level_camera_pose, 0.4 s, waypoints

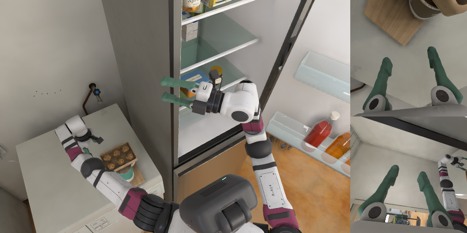R -20 488 471, -95 0 32, 0 100 0, 47. L -407 1050 604, 8 100 0, -6 0 -100, 85. Camera 1145, 0 79 61, 100 0 0
R495622368405500532500600500047 L398762401508600500494500400085

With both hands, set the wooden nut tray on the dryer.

R495628368405500532500600500047 L398769401
